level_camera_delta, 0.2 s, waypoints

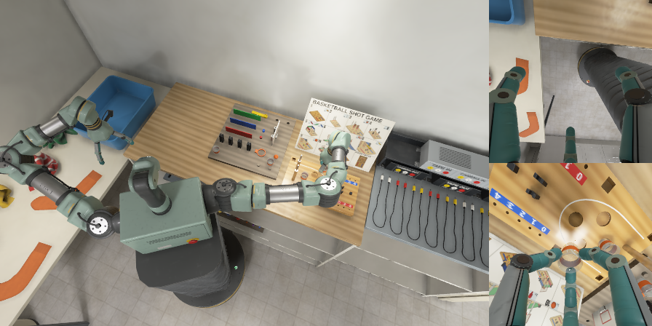R 402 1158 619, 0 100 0, -98 0 22, 31, tips 0 -24 146, 20 12 146, -19 12 146. L -574 948 611, 0 100 0, 97 0 24, 142, tips 0 82 147, 71 -41 147, -71 -41 147. Base. Camera 1277, 0 87 49, 100 0 0

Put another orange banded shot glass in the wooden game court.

R502521453499498500485t500508497i489493495m511495495 L500500500
